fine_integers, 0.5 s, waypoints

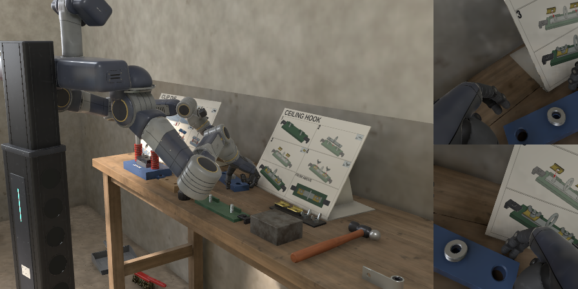R 466 -305 19, 15 27 -95, 87 -50 -1, 69, tips 15 5 124, 24 88 126, 7 89 126, -10 39 65, -21 38 59. L 539 -166 70, -16 -26 -95, -87 50 1, 70, tips 15 -4 124, 24 -89 125, 6 -89 125, -10 -40 66, -21 -39 60. Base. Camera -814 -1274 526, 75 63 -22, 64 -77 0
46591,-30516,1923,-25570,-14791,-3989,6902,1501,465,12448,2411,8832,12571,666,8902,12575,-967,3936,6485,-2098,3847,5856,53885,-16591,7022,14375,-24735,2133,7001,1512,-405,12444,2417,-8913,12535,631,-8900,12507,-983,-4005,6576,-2139,-3930,5979,0,0,0

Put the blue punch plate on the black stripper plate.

46264,-30966,1928,-25571,-14794,-3955,6918,1509,476,12450,2412,8812,12572,631,8927,12578,-967,4037,6578,-2106,3947,5968,54198,-17013,6028,14422,-24725,2248,7007,1519,-402,12445,2414,-8929,12535,627,-8916,12509,-986,-4008,6535,-2117,-3930,5981,1,-2,-2
